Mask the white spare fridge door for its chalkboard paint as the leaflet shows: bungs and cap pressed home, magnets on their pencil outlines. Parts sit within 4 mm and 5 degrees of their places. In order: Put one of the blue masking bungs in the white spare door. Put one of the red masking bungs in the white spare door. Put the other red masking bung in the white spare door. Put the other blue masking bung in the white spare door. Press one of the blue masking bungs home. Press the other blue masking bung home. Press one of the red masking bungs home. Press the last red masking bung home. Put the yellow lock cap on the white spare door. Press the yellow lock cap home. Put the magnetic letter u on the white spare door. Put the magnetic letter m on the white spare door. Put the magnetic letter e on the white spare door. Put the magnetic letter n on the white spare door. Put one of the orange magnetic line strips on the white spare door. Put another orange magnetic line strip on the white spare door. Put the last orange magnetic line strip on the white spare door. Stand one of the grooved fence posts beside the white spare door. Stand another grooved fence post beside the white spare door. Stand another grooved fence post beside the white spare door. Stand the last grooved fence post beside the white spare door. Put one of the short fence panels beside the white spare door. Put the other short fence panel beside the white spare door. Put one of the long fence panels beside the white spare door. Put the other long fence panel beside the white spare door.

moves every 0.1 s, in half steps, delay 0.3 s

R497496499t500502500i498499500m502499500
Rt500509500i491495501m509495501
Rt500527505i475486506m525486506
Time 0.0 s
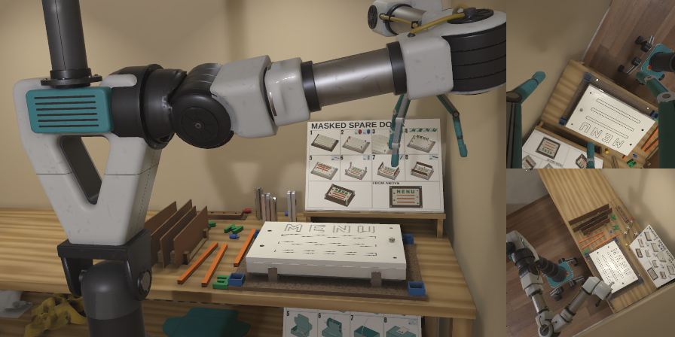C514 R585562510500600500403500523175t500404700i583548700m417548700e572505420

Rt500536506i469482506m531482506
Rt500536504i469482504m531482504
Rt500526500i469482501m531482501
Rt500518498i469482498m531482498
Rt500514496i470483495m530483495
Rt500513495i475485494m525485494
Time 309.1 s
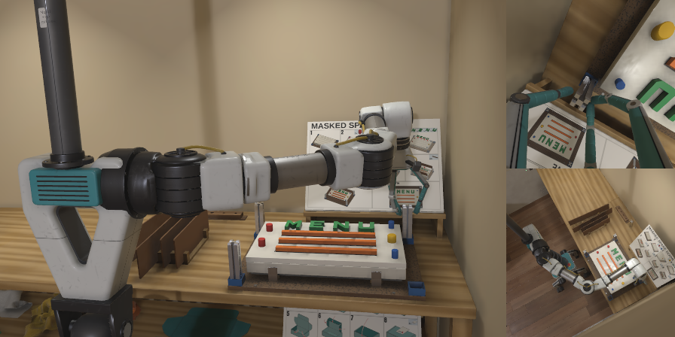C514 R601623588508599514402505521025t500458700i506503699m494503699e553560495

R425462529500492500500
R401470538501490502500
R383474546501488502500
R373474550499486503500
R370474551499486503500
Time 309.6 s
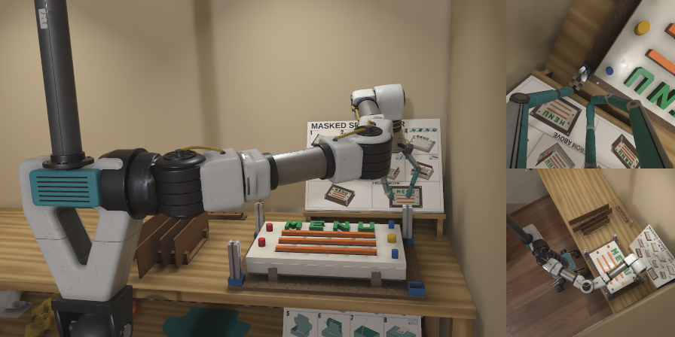C514 R594611591508599514402505518025t500458700i506503699m494503699e553556496

R371474553499486503500e481492544
R370476551501486502500e481490544
R372474551501486502500e477490550
R372476551501486502500e475492554
R372476553502488504500e471494560
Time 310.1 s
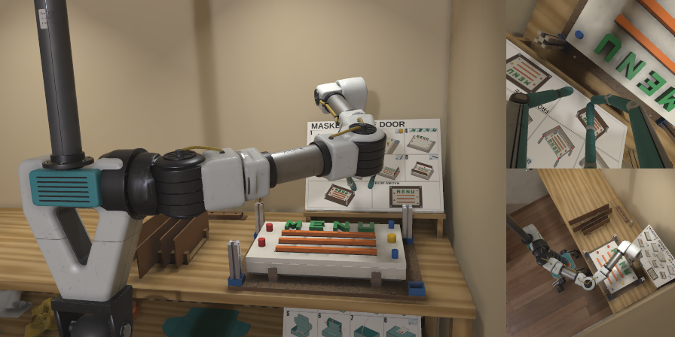C514 R565606604505599514400504508025t500458700i506503699m494503699e550555505

R371478555502488504500e466492564
R374484561502486504500e460492566
R378490565501486502500
R383502574501486502500
R388510581503486501500
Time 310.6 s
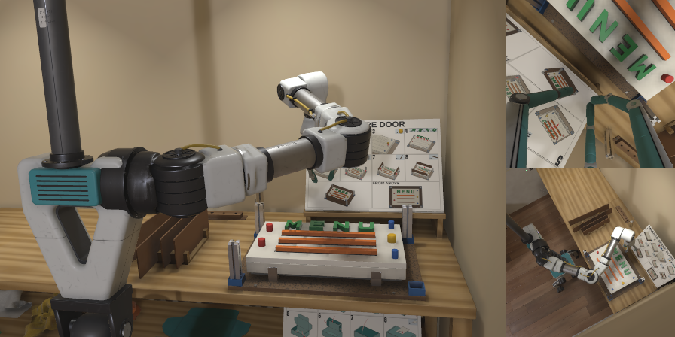C514 R540602615502599515400502499025t500458700i506503699m494503699e545553514

R396522588503486501500
R402530592503488501500
R410538597503488501500
R420544600503488501500e399510585
R428548599503488501500e388508581
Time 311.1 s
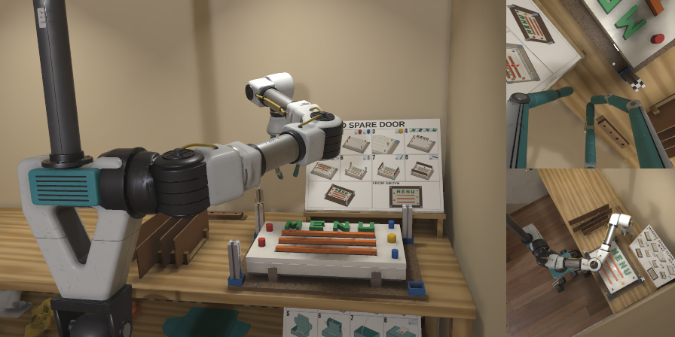C514 R515603631499599516401501488025t500458700i506503699m494503699e532553532

R437548593503490501500
R449538575502492499500
R462530555504494498500
R480516530
R491506510
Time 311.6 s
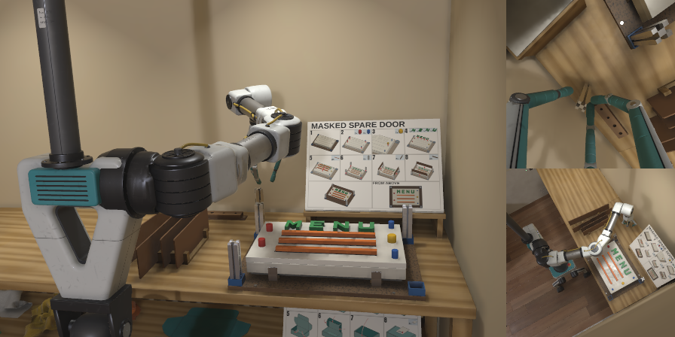C514 R496614655496599516402499479025t500458700i506503699m494503699e504555553

hold
R498496496
R498496496500500500500
R497496497
hold
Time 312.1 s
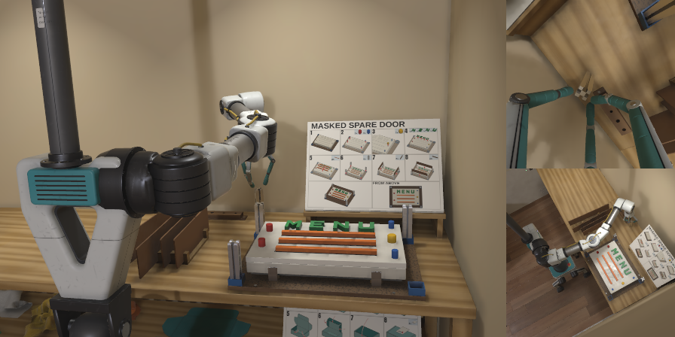C514 R493617661496598517403500477025t500458700i506503699m494503699e498555556

hold
R496518495
R497538497
R498550496
R501544497
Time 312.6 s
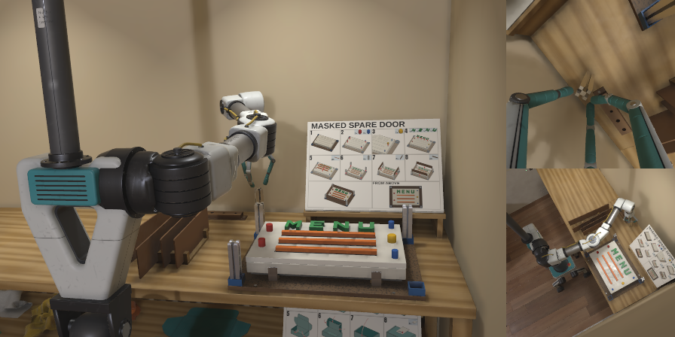C514 R493617661496598517403500477025t500458700i506503699m494503699e497556556

R500528496
hold
hold
hold
hold
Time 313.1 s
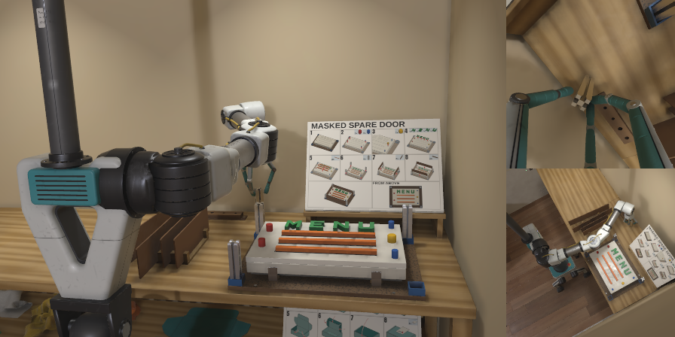C514 R493626661496598517403500477025t500458700i506503699m494503699e498560556

Rt500505500i496498500m504498500
hold
Rt500505500
Rt500505500
Rt500505500
R497494497t500505500
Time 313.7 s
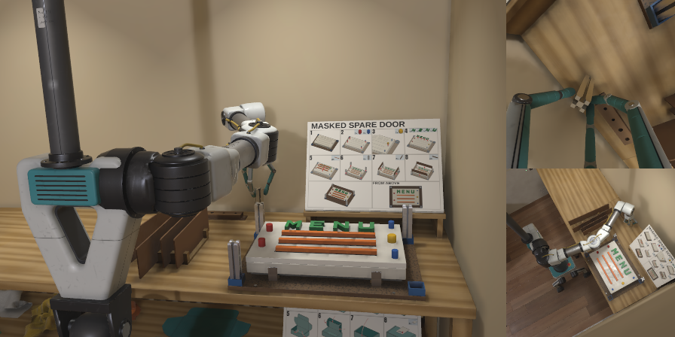C514 R493626661496598517403500477020t500462700i505502700m495502700e498560556

R498472496t500504499i492496497m508496497
R500446494t500511497i483491492m517491492
R506418482500504500500t500518495i475486487m525486487
R513404469498510501500t500520495i474485486m527486486e525454487
R527406450498518501500t500521494i472484484m529484484e558458472
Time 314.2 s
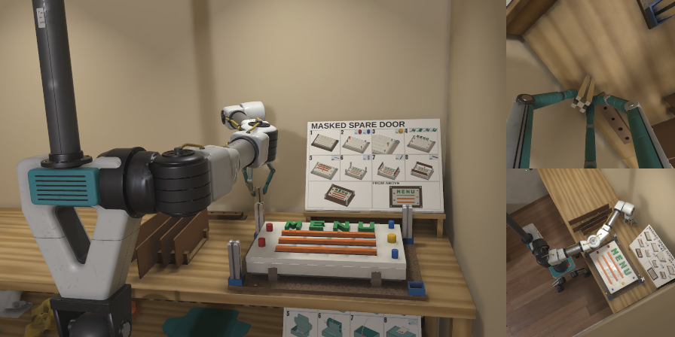C514 R493624661496598517403500477017t500467700i504502700m495502700e498560556

R539420432496526502500e578468457
R554444411496534502500e601486441
R564462398494540502500e605498429
R568476388494544502500e605506420
R569482385494546502500e598504417
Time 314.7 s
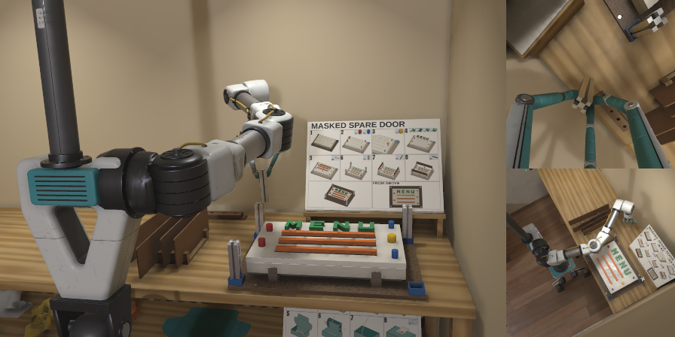C514 R500605651498599516400499491013t500469698i503502700m496501700e513551548

R569484385494546502500
R569484385494546502500
R569484385494546502500
R569486385496546502500
R571486384496546500500
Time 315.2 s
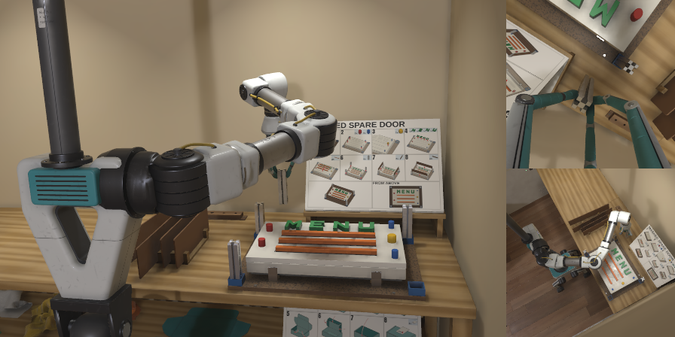C514 R515602629501599514402498522013t500469698i503502700m496501700e531552533

R572486386496546500500
R572484386496546500500e548498402
R570484387497546499500e544498397
R569484385497546499500e539498395
R569486385497546499500
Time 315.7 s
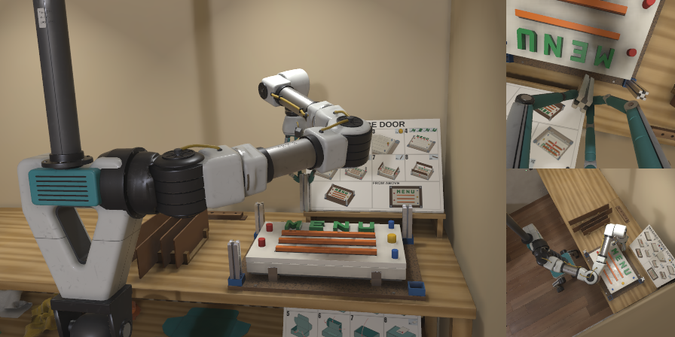C514 R532600604505599511416498554013t500469698i503502700m496501700e546553512

R570484387497546499500
R570484387497546499500
R570484387499546498500
R571486384499546498500
R571486384499546498500
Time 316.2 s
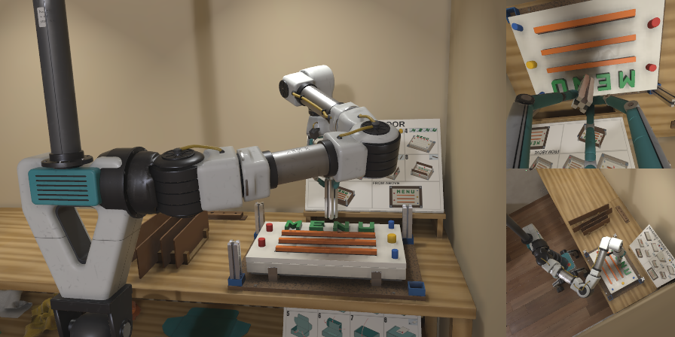C514 R548597579509599507440499580013t500469698i503502700m496501700e555553489

R569484385500546496500
R570484387500546496500
R570484387500546496500
R570486387500546496500
R570490387502546495500
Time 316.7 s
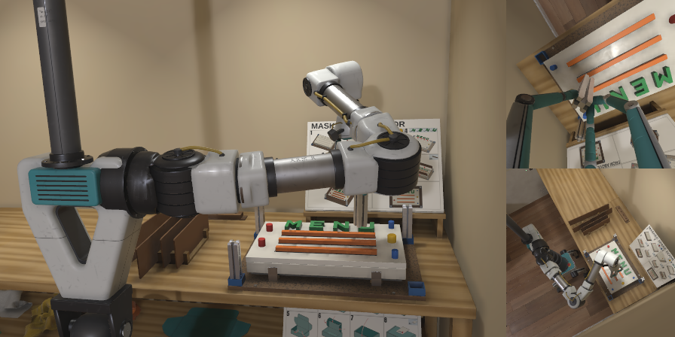C514 R564594554512599504471499596013t500469698i503502700m496501700e558554467

R567502390502544495500
R562518399503540497500e483516416
R551540414501534497500e480518426
R540562434501528497500
R527584454500520496500
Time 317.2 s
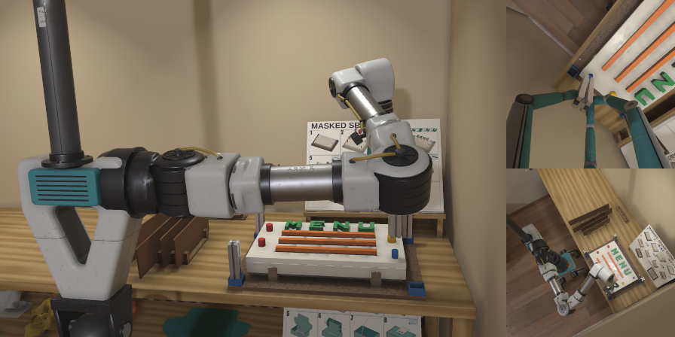C514 R582594527516599501508498600013t500469698i503502700m496501700e555557442

R516596470
R506588482499506498500
R501568491
R497538497
hold
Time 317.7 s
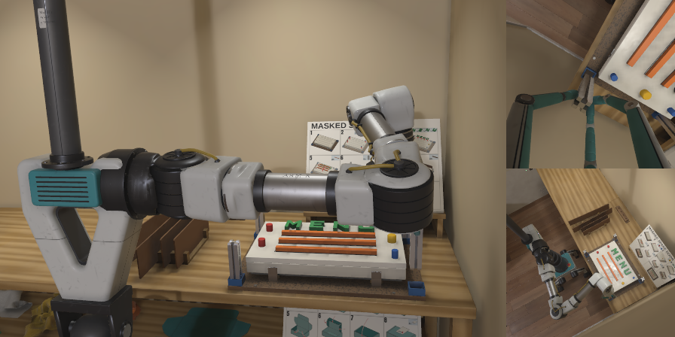C514 R589610517518598499522497598013t500469698i503502700m496501700e551559432

hold
hold
R499504503502494499500
R497512503503492501500
R497518503503492501500
R498518501
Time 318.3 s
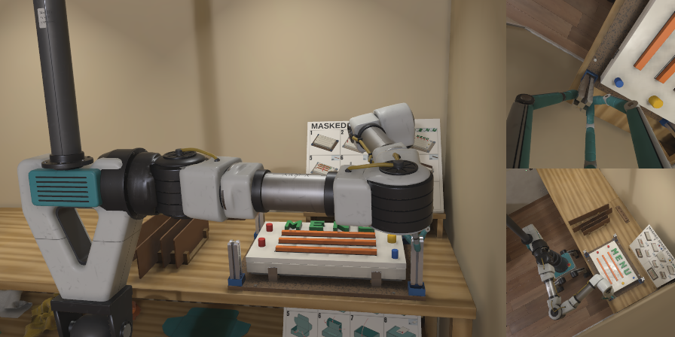C514 R589617516518598498523497597013t500469698i503502700m496501700e550559430

R498522501
R497522499e500506500
R497516497
hold
R497500497
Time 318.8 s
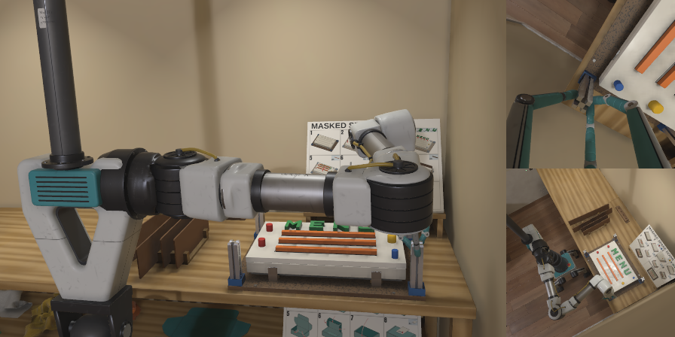C514 R589621517517598500519496598013t500469698i503502700m496501700e550558429

hold
hold
Rt500489500i502501500m498502500
Rt500489501
Rt500488501i502502500
hold
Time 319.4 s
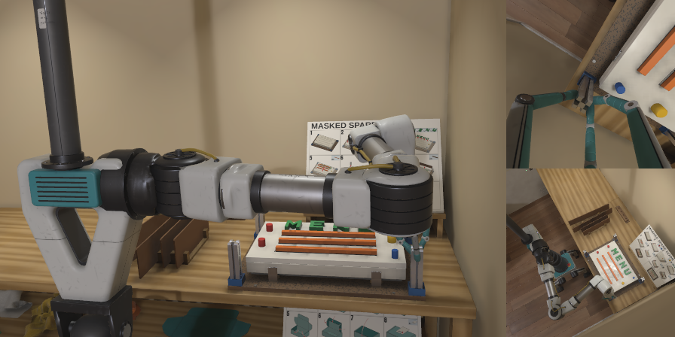C514 R589624517518598501519496598013t500469698i503502700m496502700e550559428

Rt500499501
hold
hold
Rt500501500
hold
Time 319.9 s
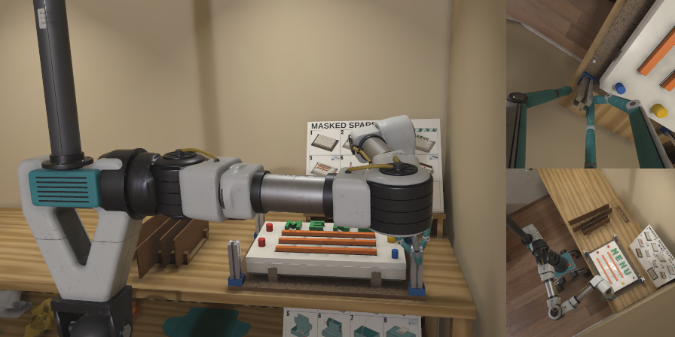C514 R589624517517598501519496598026t500456699i506503700m494503700e550559428

hold
R498496501
R497492503
R496472502
R496452500
R490440502500498500500
R479442507500494500500
R460458519498488501500
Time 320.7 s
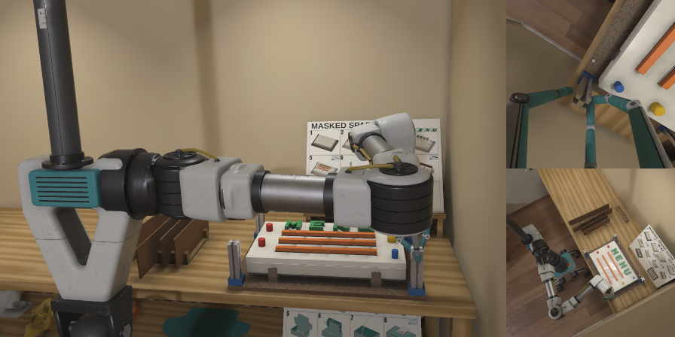C514 R589622518517598500519496598025t500458700i506503700m494503700e550559429

R441474531496482502500
R417488545494476502500
R400498556494472502500
R389500561495468504500
R385502562495466504500
